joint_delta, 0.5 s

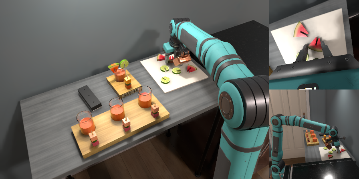R joints 9 7 98 4 61 165, 773 -98 913, 26 2 -97, 8 -100 1, 45. Base. Camera -83 330 1625, 69 -18 -70, -29 -96 -5

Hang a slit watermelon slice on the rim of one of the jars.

R455452480420514416498 B500500500
